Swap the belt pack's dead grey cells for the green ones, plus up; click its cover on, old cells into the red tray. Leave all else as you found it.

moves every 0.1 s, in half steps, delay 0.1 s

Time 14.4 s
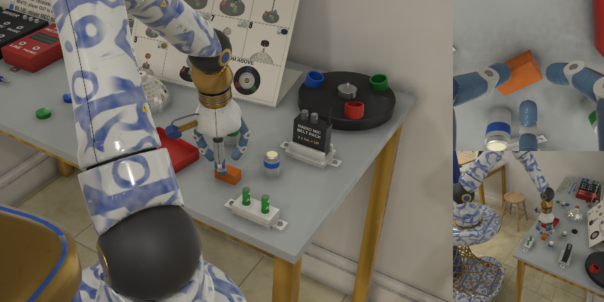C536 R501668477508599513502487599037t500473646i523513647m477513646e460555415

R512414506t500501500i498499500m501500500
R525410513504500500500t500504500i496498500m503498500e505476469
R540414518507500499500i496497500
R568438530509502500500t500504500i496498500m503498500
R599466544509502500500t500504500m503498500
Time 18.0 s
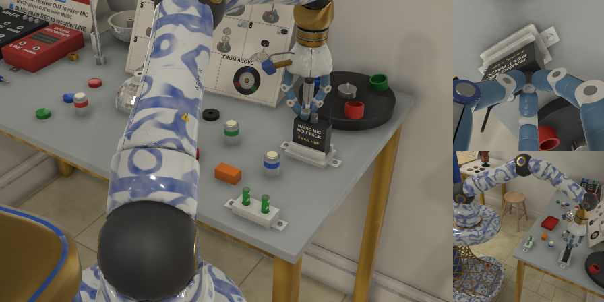C536 R542656496500600500505500600009t500488647i510506646m488507647e490577436

hold
R500482500
R500462500
R500446500
R497436501
R482434500505500498500
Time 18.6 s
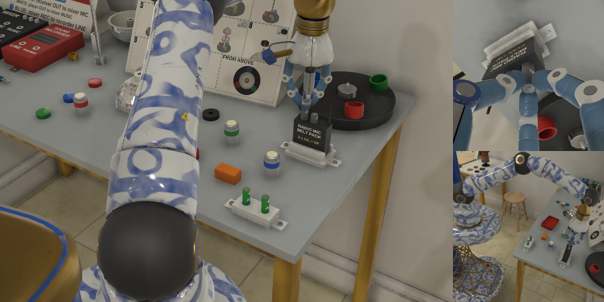C536 R542647496500600500505500600009t500489647i510506646m488507647e490573434

R460438500513500497500
R424460499520500497500e429436459
R394490500525500495500e408432446
R381510500525500495500e412440439
R377518498521500495500
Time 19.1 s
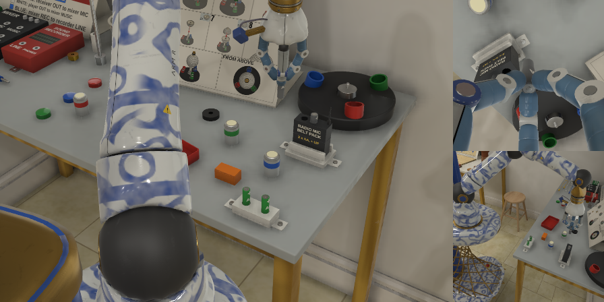C536 R523638497503598518505482598009t500489647i510506646m488507647e472556420

R378520501511500497500
R375522503
R379522503490498502500
R378522505479498505500e444532514
R382526507472500506500
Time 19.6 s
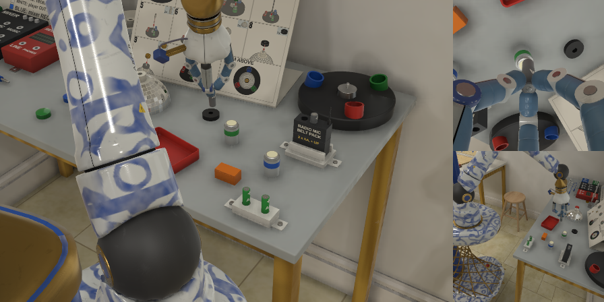C536 R489644497504598521504479598009t500489647i510506646m488507647e455556414

R389536506470500507500
R418554503477500506500
R447568502485500503500
R475562501
R493546501
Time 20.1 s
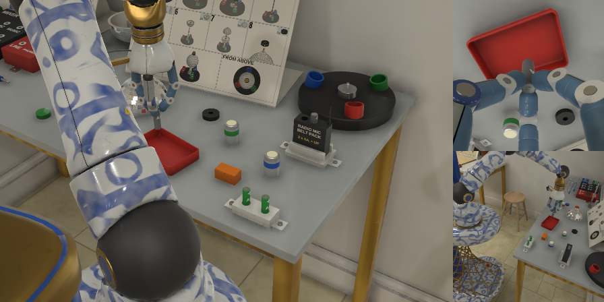C536 R466656497501600501505499600009t500489647i510506646m488507647e448567422

R501524498
hold
hold
hold
R500500500
R500504500
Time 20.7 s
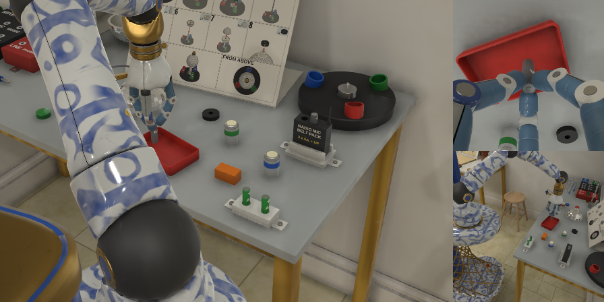C536 R465662497500600500505500600009t500489647i510506646m488507647e448569423

R500508500
R500510500
R500510500
R500510500
R500510500
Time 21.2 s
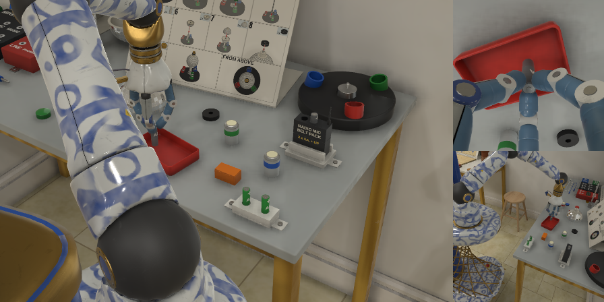C536 R465664497500600500504500600009t500489647i510506646m488507647e447570424

R500510500e494508504
R500510500t500510495i489494494m513492492e494508504
R501510498e498506504
R503510499
R500510500
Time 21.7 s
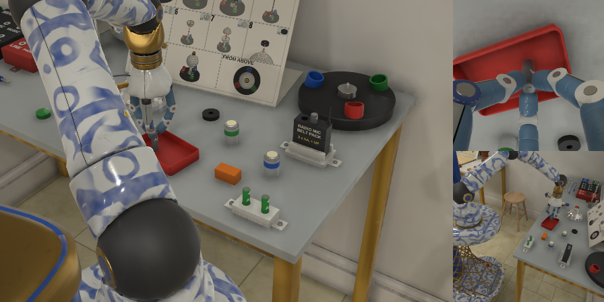C536 R465667497500600500504500600009t500489647i510506646m489507647e447572425

R500510500
R500510500
R500498500
hold
hold
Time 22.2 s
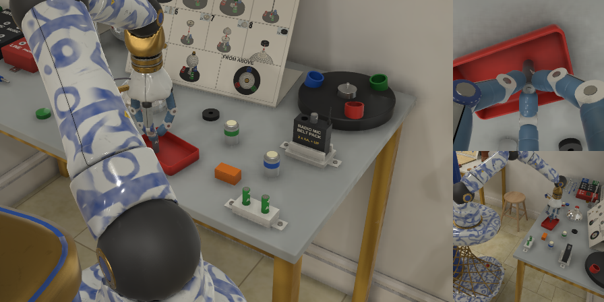C536 R465669497500600500504500600009t500489647i510506646m489507646e447572425

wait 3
Rt500505497i494497497m507496496
Rt500500501i499500500m501500500
Rt500499500i501500500m499500500
Rt500499500i501501500m499501500
Rt500498499i502501499m499501499
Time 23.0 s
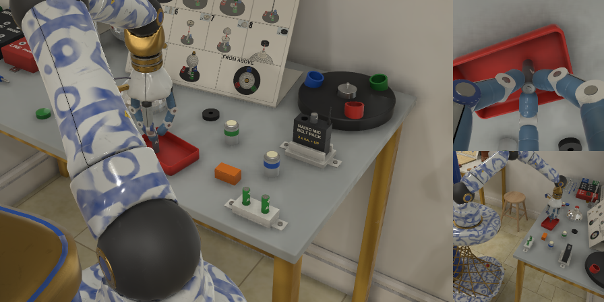C536 R465669497500600500504500600013t500486647i512507647m487508647e447572425

Rt500497499i502501499m498501499
Rt500497500i503502500m497502500
Rt500497500m498501500
R500490500
R500472500
R505448498
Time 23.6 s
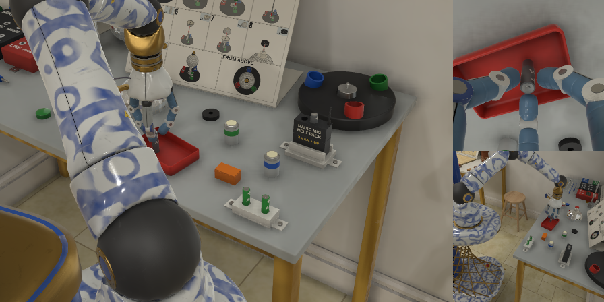C536 R465668497500600500504500600019t500483647i515509646m484509646e447572425

R513430497503500499500
R533428497507500499500t500498500i502501500m498501500
R565436495515500497500
R596452493522500496500e529452465
R613468490528500494500e536454469
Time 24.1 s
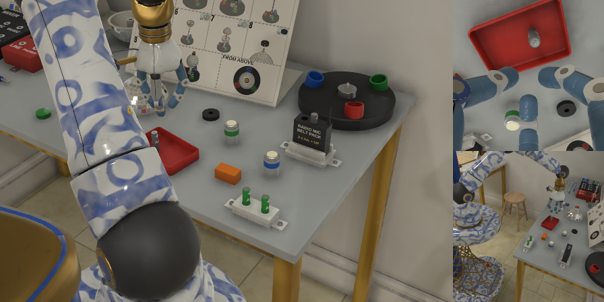C536 R476650497502600510504490599023t500481647i517510646m483510646e453559417

R624480491525500495500e548462480
R629484490518502496500e556476495
R630486492e560494510
R627484493496500500500
R628484496486500502500
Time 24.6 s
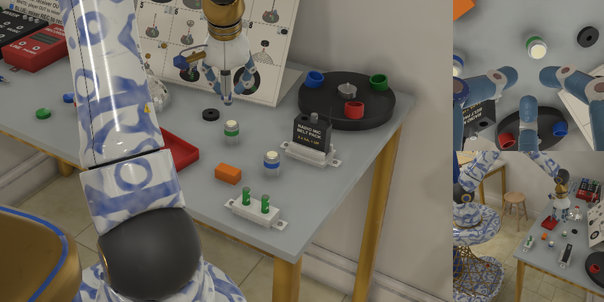C536 R511644495504597525504475597024t500480647i517510646m483510646e469554417

R628484496478500504500
R623492496472500506500
R614508497473500504500
R582524497480500503500
R538536497e532542525
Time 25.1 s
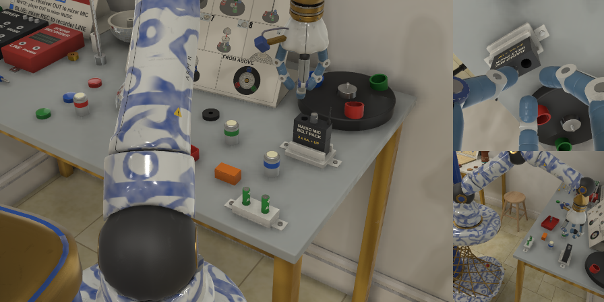C536 R542642494501600504505496600024t500480647i517510646m482510646e488567430

R507532499
R497516501500500500500
hold
hold
R500498500
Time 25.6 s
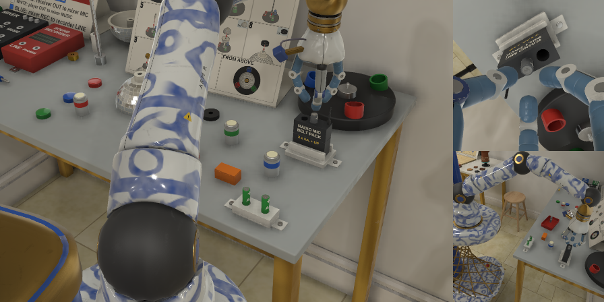C536 R546648493500600500505500600024t500480647i517510646m482510646e493574434

R501504498
R501516498
R498524499
R498526499
R498524499
R500524500
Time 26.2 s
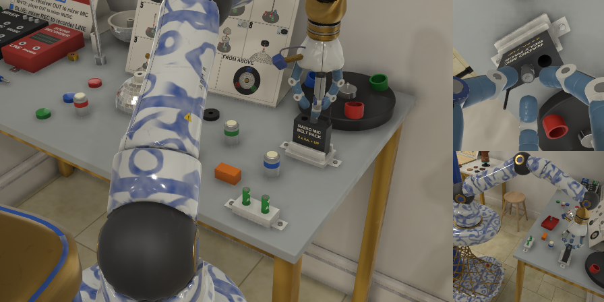C536 R546653493500600500505500600024t500480647i517510646m482510646e493575434

R500516500
R500506500
hold
hold
Rt500505500i496498500m504498500
hold
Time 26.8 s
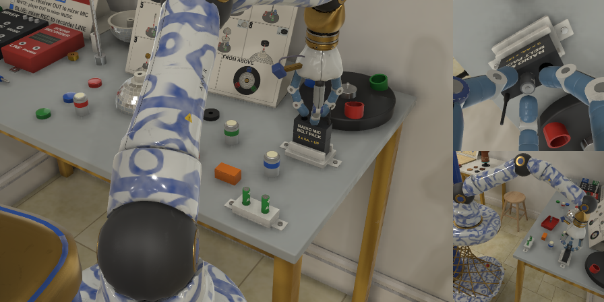C536 R546657493500600500505500600024t500480647i517510646m482510646e493576435

Rt500505500i496497500m504498500
Rt500505500i496497500m504498500
Rt500505500i496497500m504498500
Rt500505500i496498500m504497500
Rt500502498i497498498m503498498
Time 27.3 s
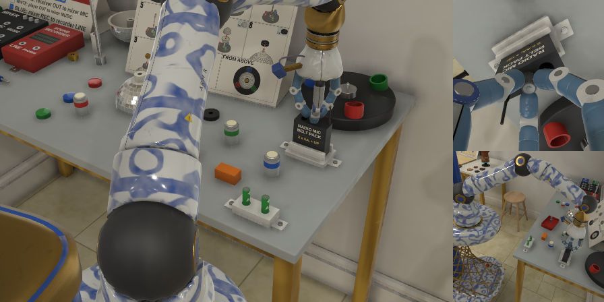C536 R546656493500600500505500600011t500488647i512507647m487508647e493576435

Rt500506496i492495495m508495495
Rt500509494i488493492m512493492
hold
hold
hold
R500482500
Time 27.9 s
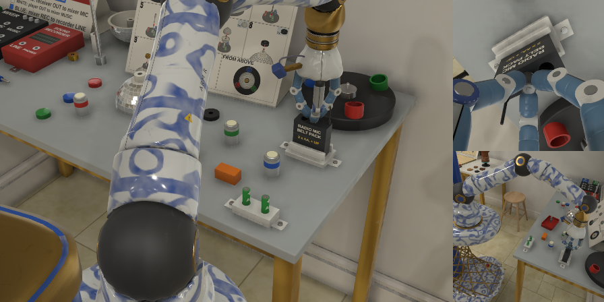C536 R546657493500600500505500600009t500488646i511506646m488507646e493576435

R500464500
R500450500
R498442499
R487438500503500499500
R470438498508500497500e464458477
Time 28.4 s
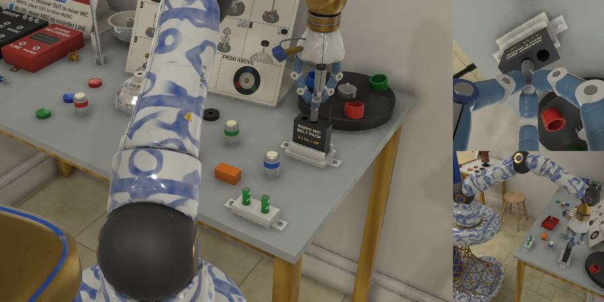C536 R546644493500600501505499600009t500488646i511506646m488507646e492570431

R437458497518500496500e432438461
R406484495526500493500e411424441
R387506492526500493500
R383516492522500493500
R385520493512500495500
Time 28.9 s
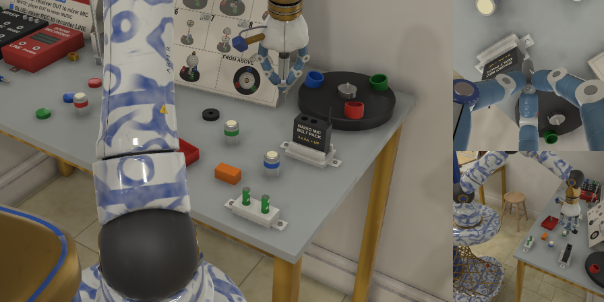C536 R526638492504598519504481598009t500488646i511506646m488507646e475555419

R382522494503500499500
R383524496489500503500e442506491
R387524496478500507500e444526512
R390532500473500509500
R400540498471500508500
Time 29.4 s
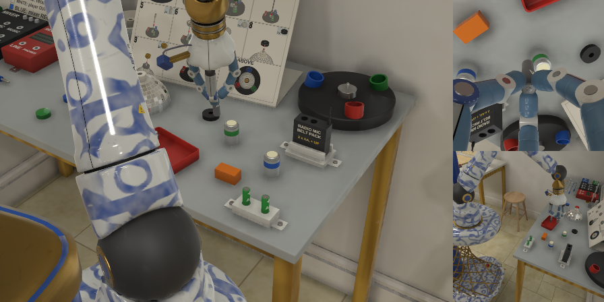C536 R491646490504599515505485599009t500488646i510506646m488507646e456555413

R427554498477500506500
R455566500487498504500
R480558499494500504500
R496542500
R500522500
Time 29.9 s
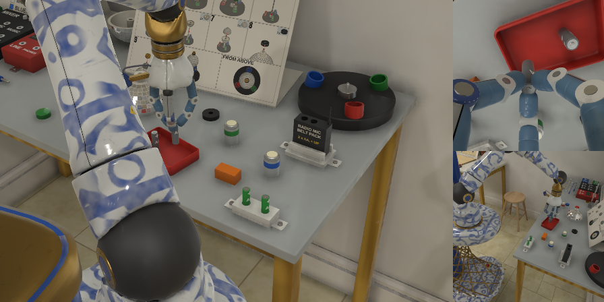C536 R476661490500600500505500600009t500488646i510506646m488507646e452564421

hold
hold
hold
hold
R502504501
R502508501
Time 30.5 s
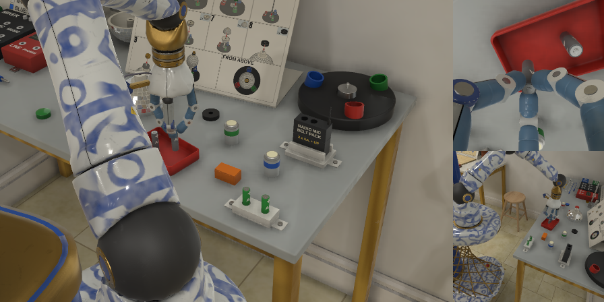C536 R476662490500600500505500600009t500488646i510506646m488507646e452564421

R500510500
R500510500
R500510500
R500510500
R501510498
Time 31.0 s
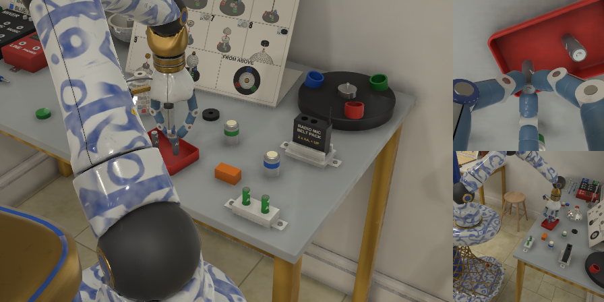C536 R476666490500600500505500600009t500488646i510506646m488507646e452565422

R501510498
R500510500t500508496m511492493
R500510500
R500510500
R500510500e493508505
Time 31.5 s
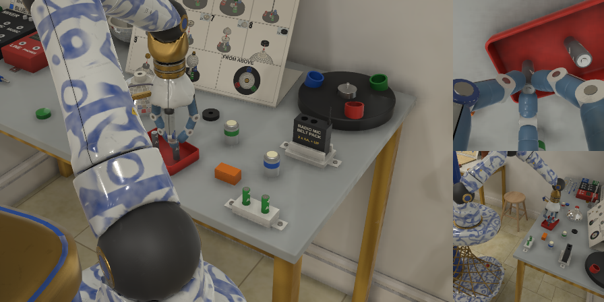C536 R476669490500600500505500600009t500488646i510506646m488506646e452567423

R500510500
R500498500
Rm511494494
R500500500
hold
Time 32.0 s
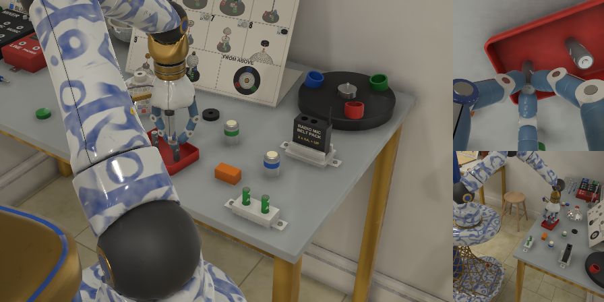C536 R476669490500600500505500600009t500488646i510505645m488506646e451567423

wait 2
Rt500506498i494497497m507496497
Rt500501500i499499500m501499500
Rt500499500i501500500m499500500
Rt500499499i501501499m499501499
Rt500498499i501501499m499501499
Rt500498500i502501500m498501500
Rt500498500
Rt500498500i502501500
R500492500i502501500
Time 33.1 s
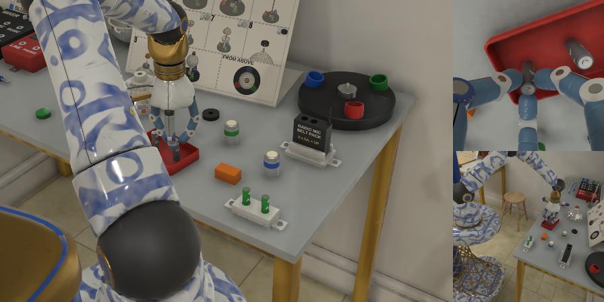C536 R476669490500600500505500600015t500485646i513507646m485508646e451567423

R500474500t500498501i502501501m500501501
R505454496t500497501i503502501m498502501
R512436486505498498500
R527430469513498497500t500498500
R552442439524500497500i501501500
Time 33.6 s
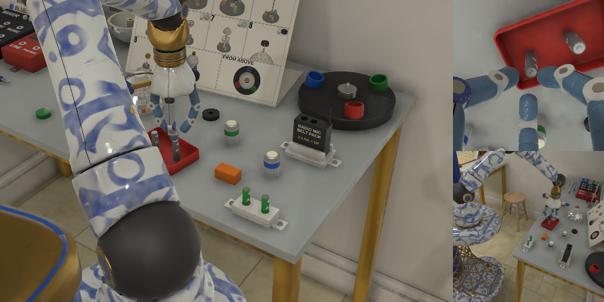C536 R478658488501600504504496600022t500481647i517509646m483510647e453557415

R572462416527500496500
R580474404520500497500
R583482403505500498500
R585486404487500500500
R583498412474500502500e523498498
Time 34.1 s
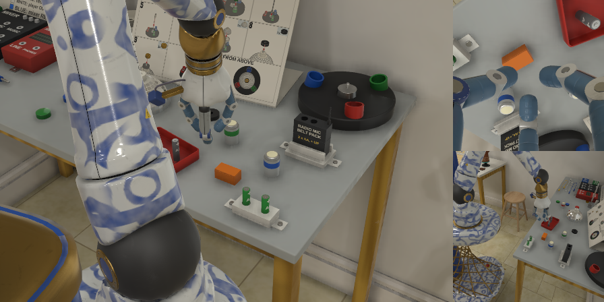C536 R499649464502598519504481598024t500480647i517510646m483510647e468540394

R567526431471500503500
R548546450474502502500
R526548475
R508538493
R502520496
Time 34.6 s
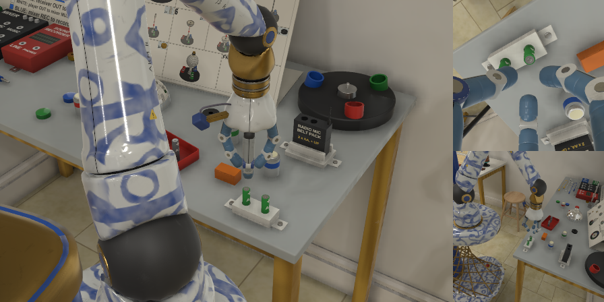C536 R513658450500600501505499600024t500480647i517510646m483510647e470545404

R501504498
hold
hold
R494510504
R488522505
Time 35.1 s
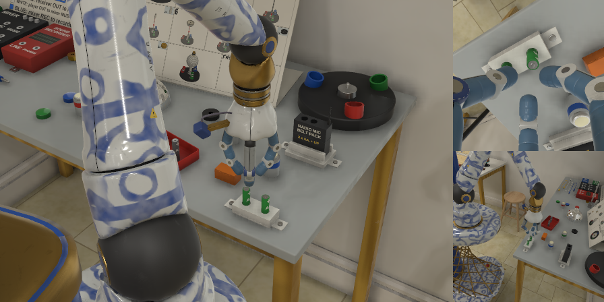C536 R513659450500600500505500600024t500480647i517510646m483510647e469545404

R491528504
R497530501
R500528500
R502524501500500500500
R500514500
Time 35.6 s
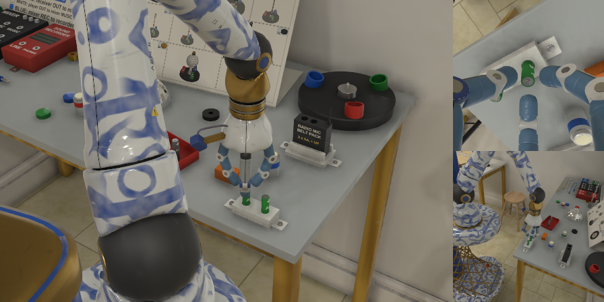C536 R511667451500600500505500600024t500480647i517510646m483510647e470549410

hold
hold
Rt500503500i498499500m503498500
Rt500505500i496498500m505497500
Rt500505500i496498500
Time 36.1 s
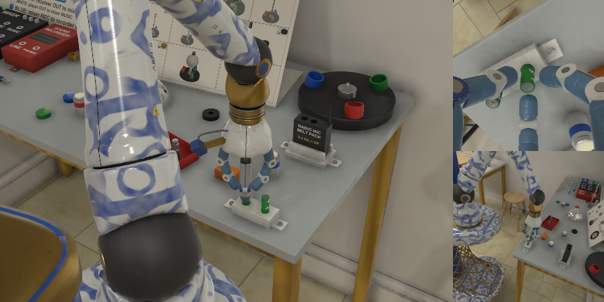C536 R511668451500600500505500600023t500481647i517510646m484510647e470549410

Rt500505500i496498500m505497500
Rt500505500i496497500m505497500
Rt500505500i496497500m505497499
Rt500502499i498499499m503498498
Rt500505497i493496496m508495495
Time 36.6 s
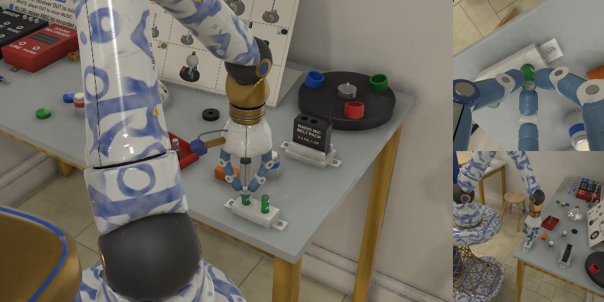C536 R511668451500600500505500600011t500487648i512507647m489507648e470549410

Rt500509495i489494493m512493492
hold
Rt500507496i492495495m509495495
hold
hold
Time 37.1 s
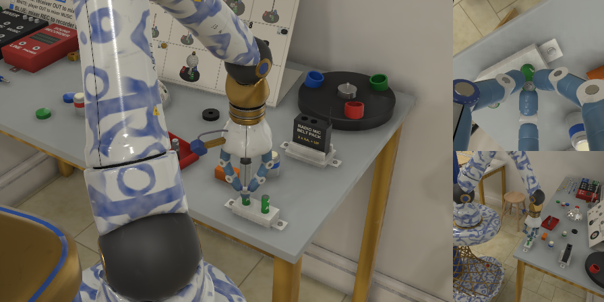C536 R511668451500600500505500600009t500488647i512507646m490506647e470549410

Ri492496496
hold
R500496500
R500480500
R500460500
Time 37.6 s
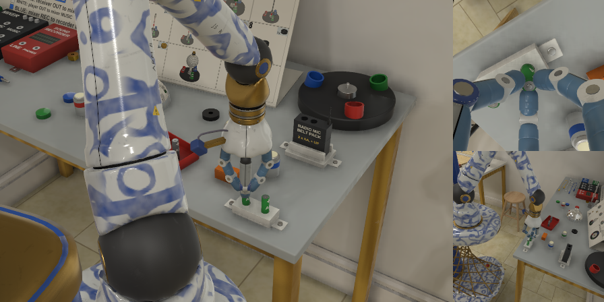C536 R511668451500600500505500600009t500488646i512507646m490506647e470549410

R502436501
R505418507503500499500i491495495m509494495e493472452
R515410519506500496500t500508496i490494494m510493494
R529414535513500493500t500509496i489494494m511492494
R553432559522500489500i488494494m512492493
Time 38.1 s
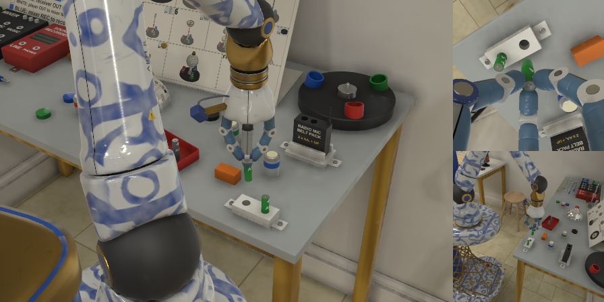C536 R513647454502600505505495600009t500488646i512507646m490506647e470541396

R570454578527500487500
R579470592520500492500
R584476599t500510495e524548589
R586482600491500504500
R580486595479500510500
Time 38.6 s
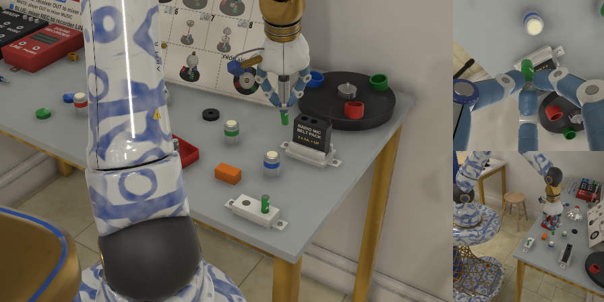C536 R531636475508598519504481598009t500488646i511507646m490506647e474546407

R570514578477500511500
R551548558481500511500
R530558533489500508500
R512552511
R500532500
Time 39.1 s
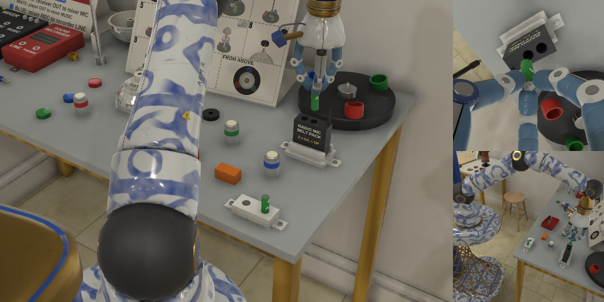C536 R547644493500600499505501600009t500488646i511507646m490506647e493572433

hold
Ri489493493
R500500500
hold
Rt500508496i491494495m511494494
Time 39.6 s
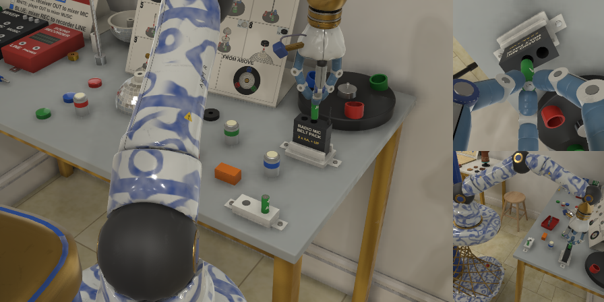C536 R546646493500600500505500600009t500488646i511507646m490505647e493572433

Rt500507497i493495496m509495495
hold
R500502500
hold
hold
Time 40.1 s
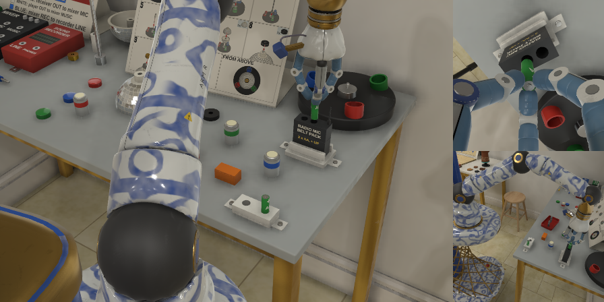C536 R546647493500600500505500600009t500487647i512506646m490506647e493573433

hold
hold
R503500499502500505500
R503502499502500510500
R505502498502500510500
R504502500503500508500
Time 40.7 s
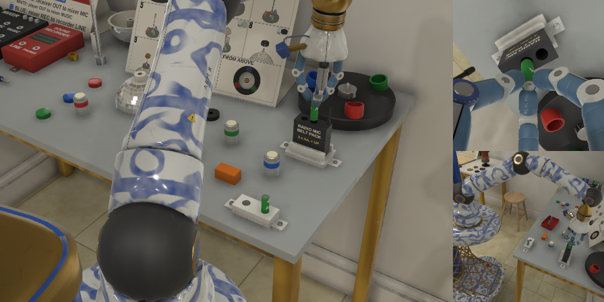C536 R547647493495600501505499600009t500487647i512506646m490506647e496573433

R503506499
R500510500
R500510500
R500510500
R500510500
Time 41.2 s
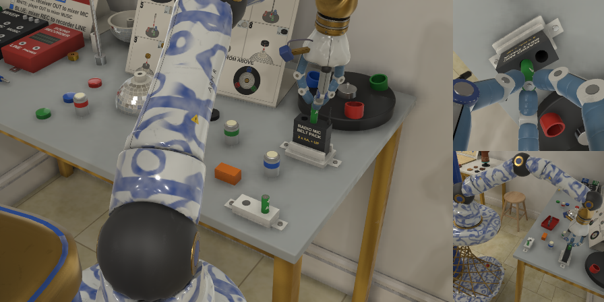C536 R547650493492600502505499600009t500487647i512506646m490506647e497574433

R500510500
R500510500
R500510500
R500512500
R500512500
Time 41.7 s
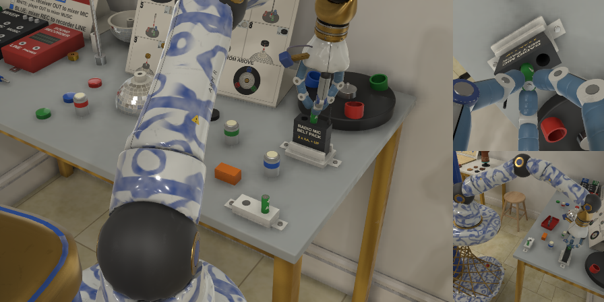C536 R547653493493600502505499600009t500487647i512506646m490506647e497575434

R501510498
R500510500
R500510500e495508506
R500510500
R498510499
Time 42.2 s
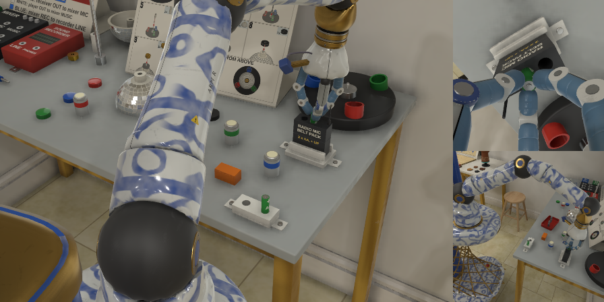C536 R547656493493600502505499600009t500487647i512506646m490506647e497577435

R500508500
R500500500t500508496i491495495
Rt500509496i490494495m510494495
R500500500
hold
hold
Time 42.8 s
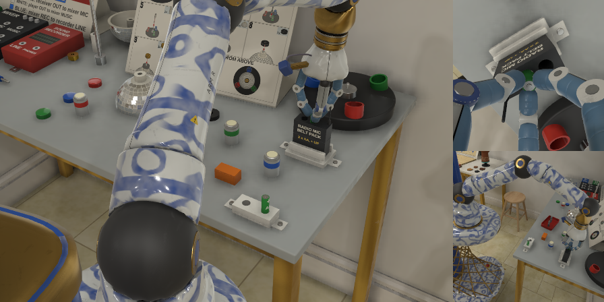C536 R547656493493600502505499600010t500487647i512507646m489506647e497577435

hold
Rt500508496i491495495m509494495
Rt500504498i496497498m504497498
Rt500499500i501500500m499500500
Rt500499500m499501500
Rt500499500i501501500m499501500
Rt500498500i502501500m498501500
Rt500496500i503502500m497502500
hold
Ri501501500m497502500
hold
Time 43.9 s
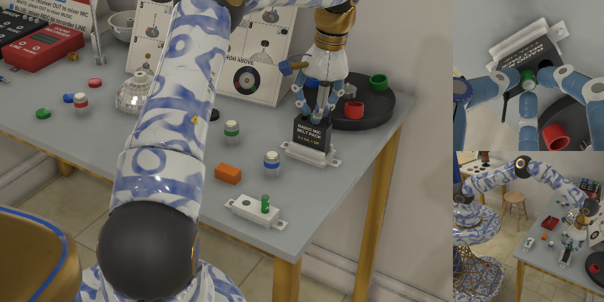C536 R547656493493600502505499600020t500482647i516509647m485508647e497577435

hold
R500486500
R500468500
R491450487505500496500t500498500i502501500m499501500
R481440468509500491500
R463454441516502486500i501501500
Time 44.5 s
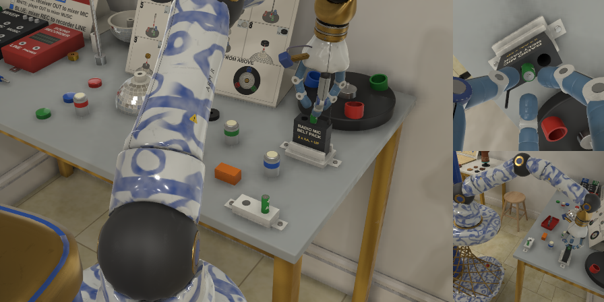C536 R546648491495600504505496600022t500481647i517509647m484510647e492568430

R450484418523502481500
R441502400522500480500e419402396
R437508391510500485500
R435508390494500495500
R436508393478500507500
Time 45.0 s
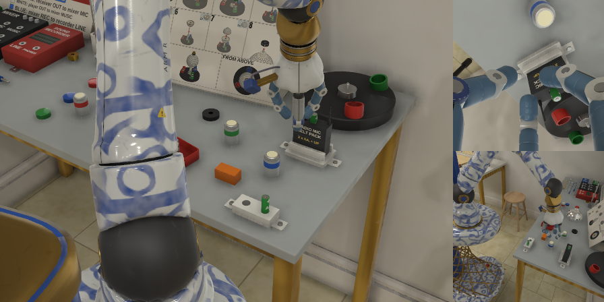C536 R532646467509597521504479598024t500480647i517510647m483510647e475543402

R442522403470500514500
R455544425471500512500e487506509
R470556449479500510500e488516532
R486552475488500505500e495518536
R497536492
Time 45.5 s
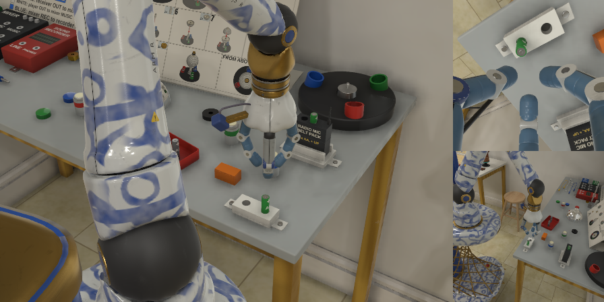C536 R520654446501600502504498600024t500480647i517510647m483510647e472543400

R500516500
hold
hold
R501512498
R499524497
